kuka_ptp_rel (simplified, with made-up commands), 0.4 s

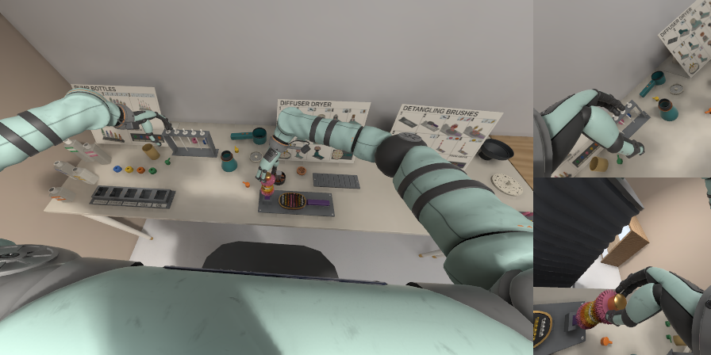R joints 67 20 -76 66 137 -86 -64, 399 22 229, -1 1 -100, -72 69 1, 32, tips 13 17 105, 20 61 105, 6 62 105. L joints 29 83 -37 103 92 -50 38, 471 378 338, -1 -19 -98, -99 11 -1, 61, tips 13 -3 105, 18 -76 105, 3 -76 105. Torso joints 435. Base. Camera 62 6 773, 52 3 -85, 7 -100 0

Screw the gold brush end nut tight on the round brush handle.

R: PTP_REL {A1 -0.05, A2 0.01, A3 0.02, A4 0.01, A5 -0.04, A6 0.02, A7 -0.04}
R: GRIP(18.2)
R: SET_thumb({thumb_x 0.0, thumb_y 7.3, thumb_z 0.0})
R: SET_index({index_x 0.0, index_y -8.1, index_z 0.0})
R: SET_middle({middle_x 0.5, middle_y -9.3, middle_z 0.1})
L: PTP_REL {A1 0.02, A2 0.03, A3 0.00, A4 0.13, A5 -0.11, A6 -0.04, A7 0.18}
